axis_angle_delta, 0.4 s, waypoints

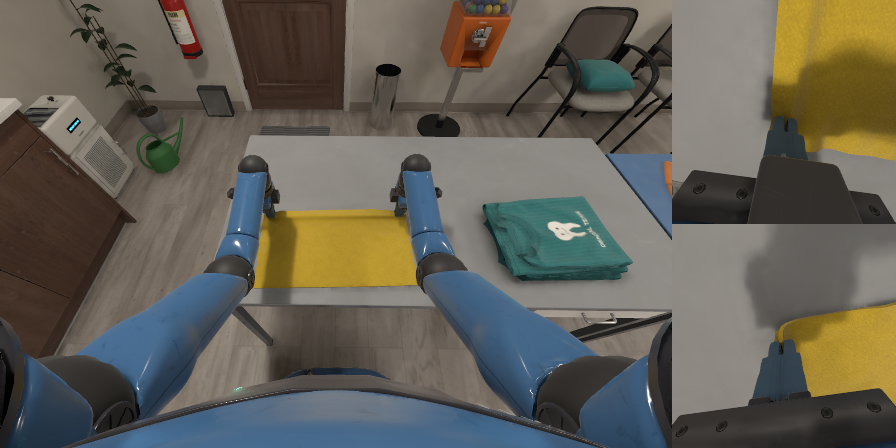R 659 -217 813, 7 0 -100, -100 1 -7, 3. L 653 224 813, 6 0 -100, -100 1 -6, 2. Base. Head 0 56. Camera 101 0 1565, 56 0 -83, 0 -100 0

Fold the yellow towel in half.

right position: -0.4 -0.1 1.6; rotation: 0.01 -1.00 0.00 2.8; gripper: 0.0
left position: -0.4 0.0 1.7; rotation: -0.01 -1.00 -0.01 2.9; gripper: 0.0
base: 0.0 0.0 0.0
head: -0.1 0.1
